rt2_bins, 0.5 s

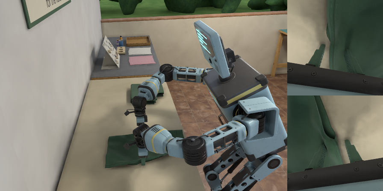R 580 -121 818, 0 17 -99, 0 -99 -17, 49. L 581 128 818, 0 -17 -99, 0 -99 17, 49. Base. Camera 612 1205 1764, -4 -89 -46, -100 6 -3

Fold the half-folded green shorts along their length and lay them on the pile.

0 128 131 129 140 129 128 173 128 125 128 116 127 128 171 128 128 128
